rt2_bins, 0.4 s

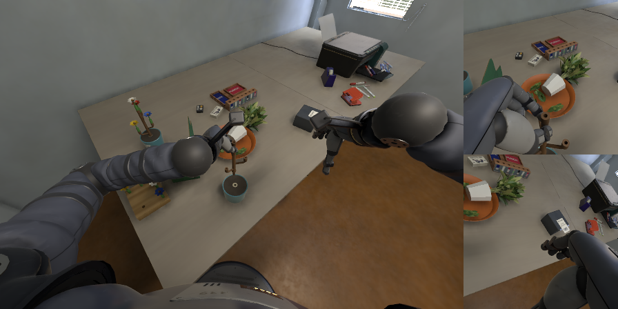R 441 -192 328, 0 0 -100, 100 0 0, 96, tips 15 -12 123, 21 106 124, 4 106 125, -13 107 122, -28 104 102. L 462 44 288, 31 -51 -80, -86 -52 0, 0, tips 15 -37 124, 16 -58 125, 7 -45 63, -10 -43 56, -22 -42 51. Base. Camera 125 8 683, 61 7 -79, 12 -99 0

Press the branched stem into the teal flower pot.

0 128 128 128 128 128 128 0 128 128 128 128 128 128 128 128 128 128 128 128 128 128 128 119 124 94 128 128 134 255 128 128 128 128 128 128 128 128 128 128 128 128 128 128 128 128 128 128
